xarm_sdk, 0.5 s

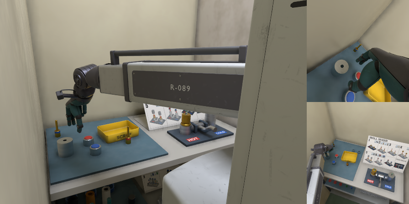R 647 318 120, 0 1 -100, 96 27 0, 64, tips 15 8 122, 24 87 123, 6 87 124, -9 30 74, -18 31 66. Base. Camera -147 353 433, 88 -39 -28, -40 -92 2
arm.set_servo_cartesian([647.3, 317.5, 120.4, 179.7, -0.4, 105.7])
arm.set_gripper_position(583)
arm.move_thumb(15.2, 8.1, 122.0)
arm.move_index(23.6, 86.5, 123.2)
arm.move_middle(6.5, 87.3, 123.5)
arm.move_ring(-8.5, 30.1, 73.8)
arm.move_little(-17.8, 30.9, 66.4)
base.move(0.0, 0.0, 0.0)

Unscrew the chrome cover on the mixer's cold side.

arm.set_servo_cartesian([647.6, 227.9, 132.6, 180.0, 0.1, 83.8])
arm.set_gripper_position(577)
arm.move_thumb(15.3, 7.6, 122.3)
arm.move_index(23.6, 86.4, 123.2)
arm.move_middle(6.5, 86.2, 122.5)
arm.move_ring(-8.6, 31.5, 78.0)
arm.move_little(-17.9, 32.0, 70.1)
